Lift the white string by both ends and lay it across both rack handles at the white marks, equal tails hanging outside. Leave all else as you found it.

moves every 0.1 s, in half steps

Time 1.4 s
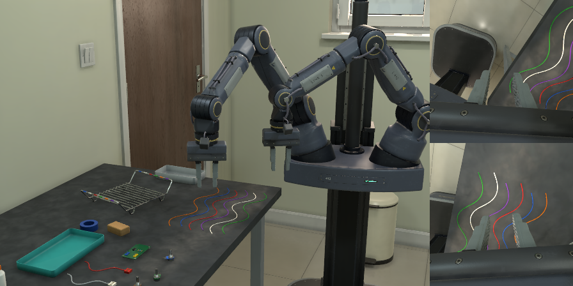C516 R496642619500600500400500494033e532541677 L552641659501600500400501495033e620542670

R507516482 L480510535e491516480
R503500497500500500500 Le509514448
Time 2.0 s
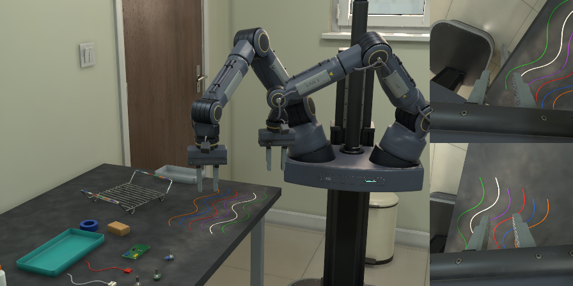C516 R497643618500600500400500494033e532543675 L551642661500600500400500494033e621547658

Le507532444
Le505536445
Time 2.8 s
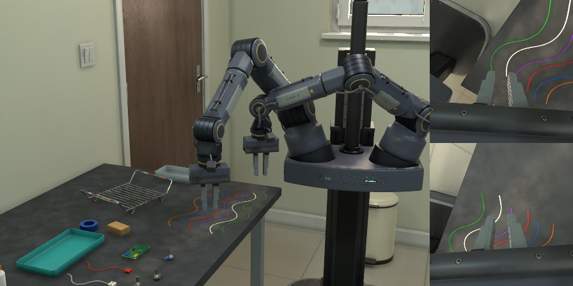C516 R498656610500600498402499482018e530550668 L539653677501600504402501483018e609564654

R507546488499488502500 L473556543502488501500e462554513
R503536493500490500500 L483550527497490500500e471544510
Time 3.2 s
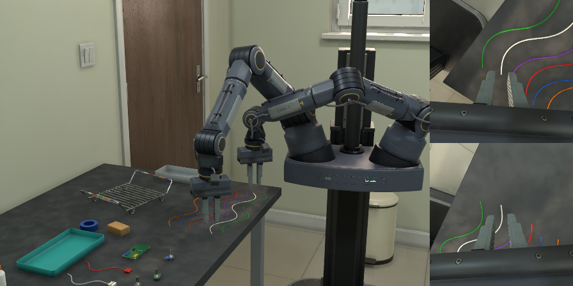C516 R499664609500600499403500476018e528555664 L535663682501600501403501477018e603573656

R502510501 L502516501e494516498
L503506500e498508496
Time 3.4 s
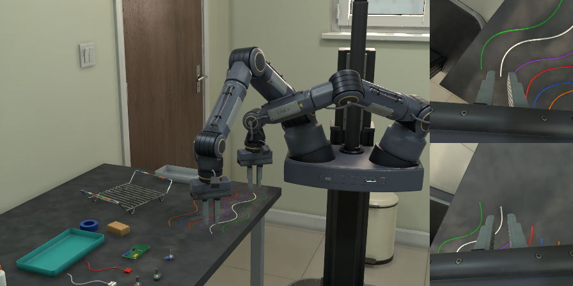C516 R499665609500600500403500475018e528556663 L535665682500600500403500476018e602575655

hold
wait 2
L503498503
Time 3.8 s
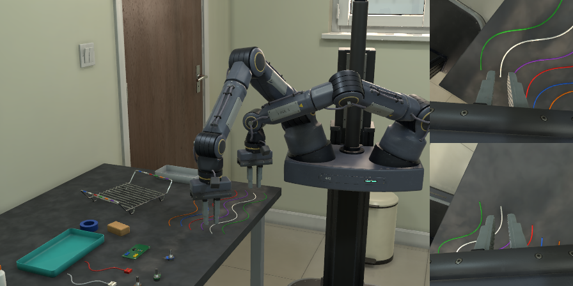C516 R499665609500600500403500475018e528556663 L535665682500600500403500476018e602575655

hold
R503496503
hold
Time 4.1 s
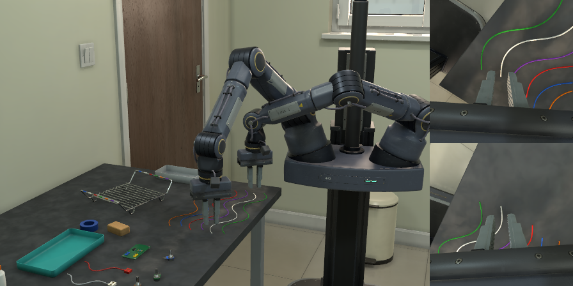C516 R499665609500600500403500475018e528556663 L535665682500600500403500476018e602575655

R504496501
hold
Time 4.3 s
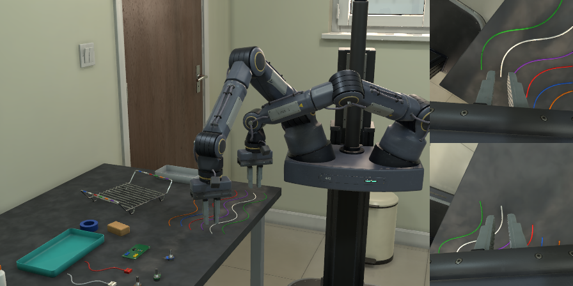C516 R499664609500600500403500475018e528556663 L535665682500600500403500476018e602575655

hold
hold
R500500503 L502502501
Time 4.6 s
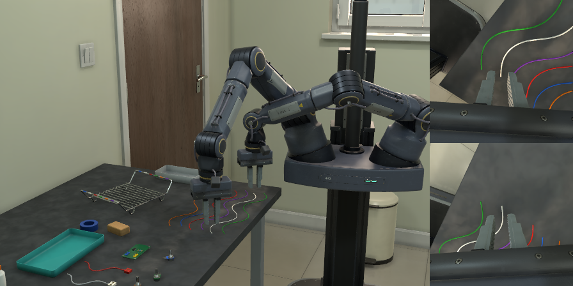C516 R499664609500600500403500475018e528556663 L535665682500600500403500476018e602575655

R500506503 L502504501
R500510503 L502508501
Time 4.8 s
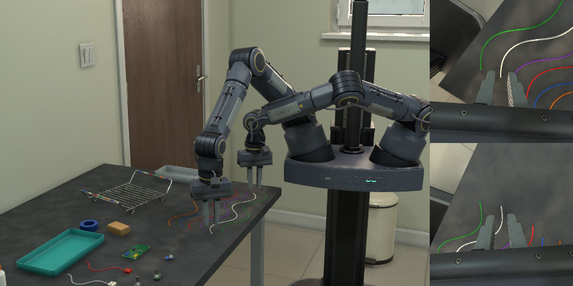C516 R499665609500600500403500475018e528556663 L535665682500600500403500476018e602576655

R502510501 L502510501
R502508501 L503510503
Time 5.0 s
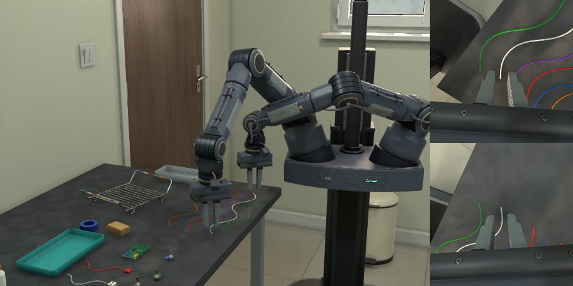C516 R499667609500600500403500475018e527557662 L535667682500600500403500476018e602576655

R500508503 L502510504
R500508503 L502510504
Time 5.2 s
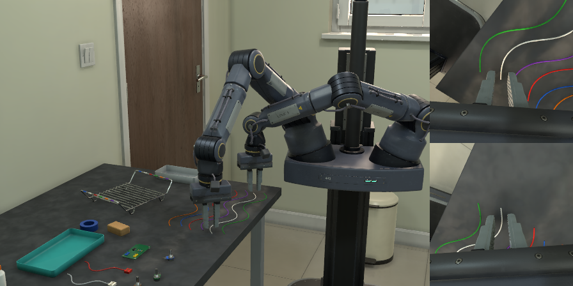C516 R499668609500600500403500475018e527558662 L535668683500600500403500476018e601577655

R500508503 L502510501
R502510501 L502510501
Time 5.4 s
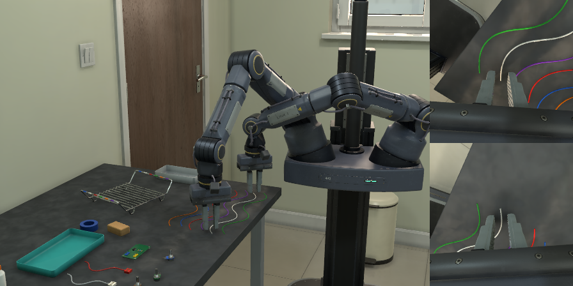C516 R498669609500600500403500475018e527558662 L535669683500600500403500476018e601577656

R502510501 L502510501
R502510501 L502510501
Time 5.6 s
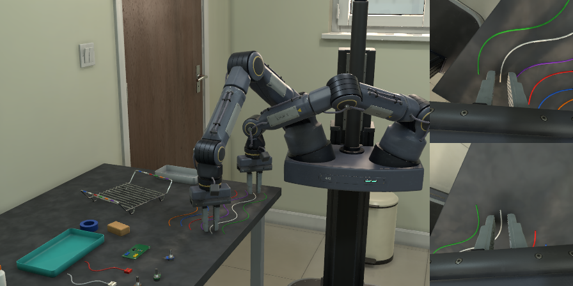C516 R498670609500600500403500475018e527559661 L535670683500600500403500476018e601578656

R502508501 L503510500
R502508501 L504510501
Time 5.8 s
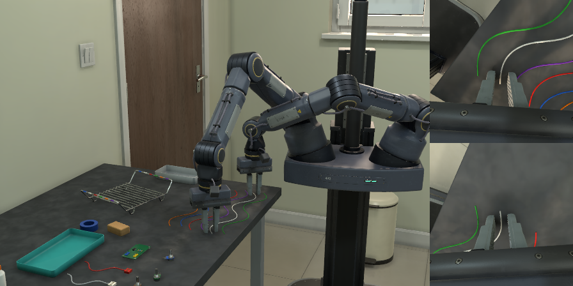C516 R498671609500600500403500475018e526560661 L535671683500600500403500476018e601579656

R502508501 L503510503
R502498501 L502498501
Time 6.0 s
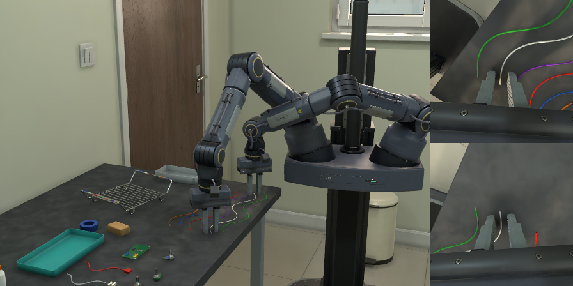C516 R498671609500600500403500475018e526560661 L535671683500600500403500476018e600579656

hold
hold
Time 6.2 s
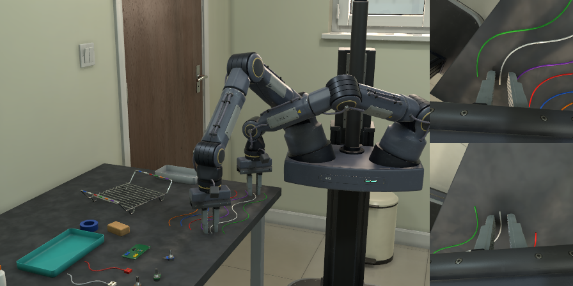C516 R498671609500600500403500475018e526560661 L535671682500600500403500476018e600579656

L503498503
hold
hold
L503500503
R502500501500500500482 L503502503500500500482
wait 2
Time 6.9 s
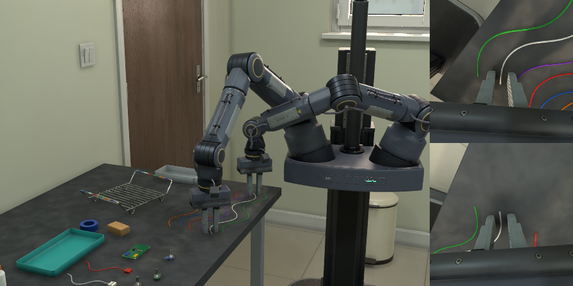C516 R498671609500600500403500475018e526560661 L535671683500600500403500476018e600579656

hold
hold
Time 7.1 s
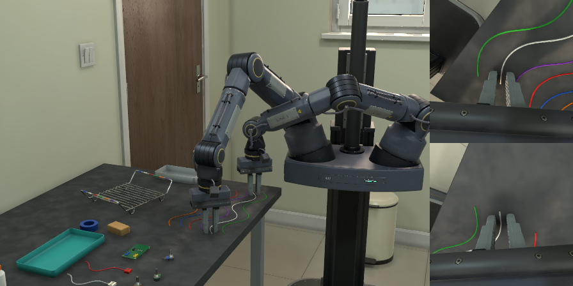C516 R498671609500600500403500475002e526560661 L535671683500600500403500476001e600579656

L502502501
L502502501500500500500
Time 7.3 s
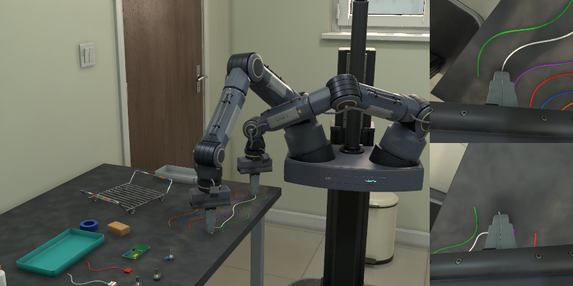C516 R498671609500600500403500475000e526560661 L535671683500600500403500476000e600579656

hold
hold
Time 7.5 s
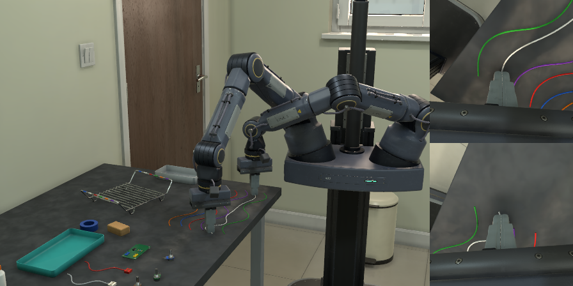C516 R498671609500600500403500475000e526560661 L535671683500600500403500476000e600579656

hold
hold
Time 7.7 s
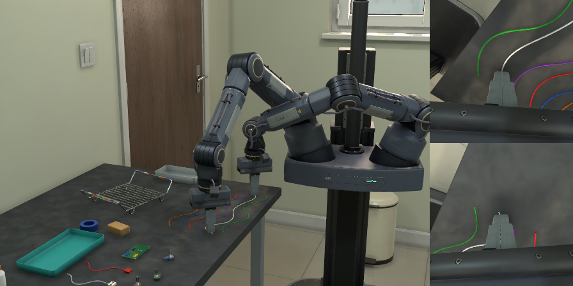C516 R498671609500600500403500475000e526560661 L535671683500600500403500476000e600579656

hold
Le499510494
Le501524483
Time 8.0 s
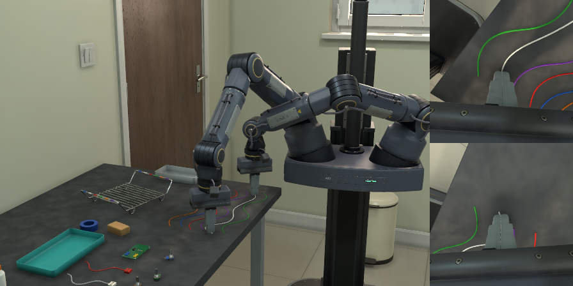C516 R498671609500600500403500475000e526560661 L535671683500600500403500476000e600579656

Le503536474
Le503542471
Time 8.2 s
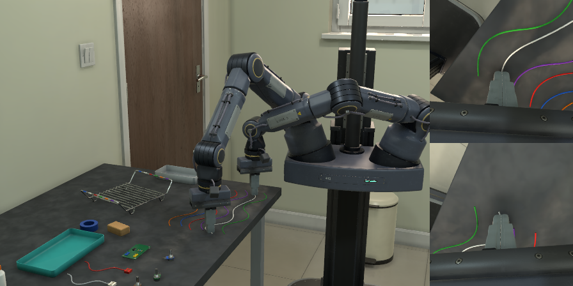C516 R498671609500600500403500475000e526560661 L535671683500600500403500476000e601582653

L502500501e503536477
R504492501 L503494500e503518487
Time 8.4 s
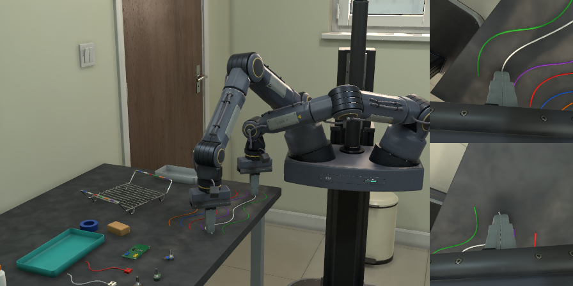C516 R498671609500600500403500475000e526560661 L535671683500600500403500476000e601586651

R504482501 L503482500e503504493
R502464501 L502466501
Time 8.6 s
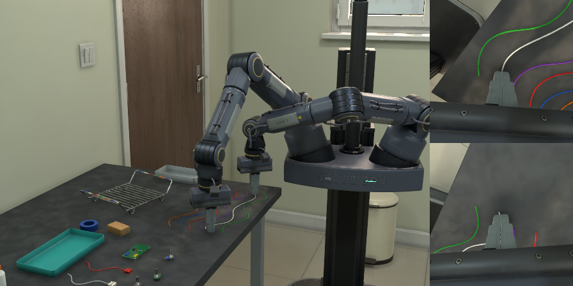C516 R499670609500600500403500475000e527559661 L535670683500600500403500476000e602586650

R502454501 L502456501
R502454501 L502454501
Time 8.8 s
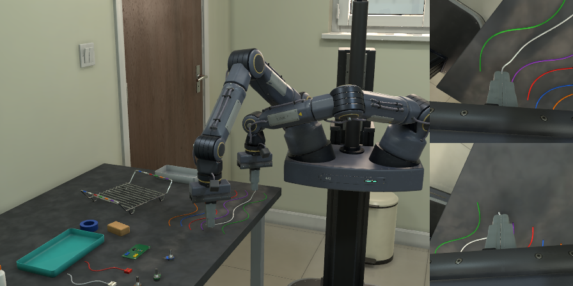C516 R498666609500600500403500475000e527557663 L535666683500600500403500476000e602584650

R502458501 L502458501
R502472501 L502472501
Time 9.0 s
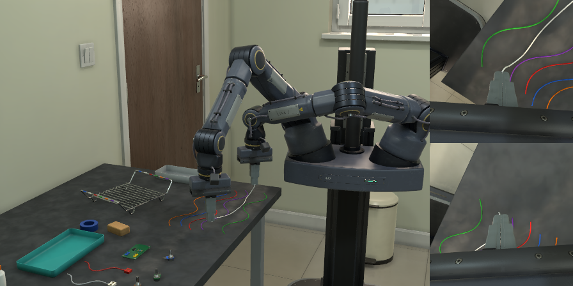C516 R498662609500600500403500475000e528555664 L535661683500600500403500476000e603581650

R502480501 L502484501
L502492501
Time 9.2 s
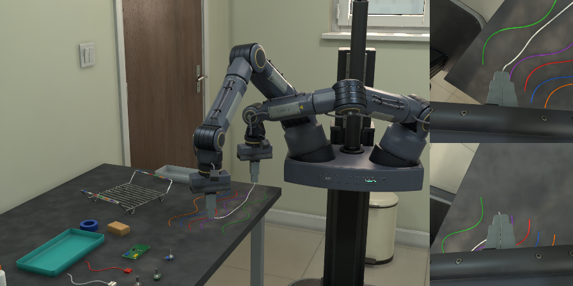C516 R498660609500600500403500475000e528554665 L535660683500600500403500476000e603580650

hold
hold
